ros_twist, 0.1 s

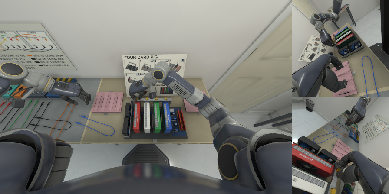R 413 51 149, 0 0 -100, 8 100 0, 4, tips 12 37 124, 24 56 125, 7 56 125, -10 40 61, -21 40 55. L 350 333 208, 0 0 -100, -18 98 0, 39, tips 15 -20 124, 23 -73 125, 7 -74 125, -10 -40 66, -21 -39 59. Base. Head 0 57. Camera 103 2 646, 54 0 -84, 0 -100 0

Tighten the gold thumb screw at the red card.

right_twist: {linear: {x: 0.000, y: 0.000, z: 0.000}, angular: {x: -0.02, y: 0.03, z: -0.70}}
right_gripper: {position: 0.000}
right_thumb: {thumb_x: 0.000, thumb_y: 0.000, thumb_z: 0.000}
right_index: {index_x: 0.000, index_y: 0.000, index_z: 0.000}
right_middle: {middle_x: 0.000, middle_y: 0.000, middle_z: 0.000}
right_ring: {ring_x: 0.000, ring_y: 0.000, ring_z: 0.000}
right_little: {little_x: 0.000, little_y: 0.000, little_z: 0.000}
left_twist: {linear: {x: 0.000, y: 0.000, z: 0.000}, angular: {x: 0.00, y: 0.00, z: 0.00}}
left_gripper: {position: 0.039}
left_thumb: {thumb_x: 0.000, thumb_y: 0.000, thumb_z: 0.000}
left_index: {index_x: 0.000, index_y: 0.000, index_z: 0.000}
left_middle: {middle_x: 0.000, middle_y: 0.000, middle_z: 0.000}
left_ring: {ring_x: 0.000, ring_y: 0.000, ring_z: 0.000}
left_little: {little_x: 0.000, little_y: 0.000, little_z: 0.000}
cmd_vel: {linear: {x: 0.000, y: 0.000}, angular: {z: 0.00}}
head: {pan: 0.00, tilt: 0.00}
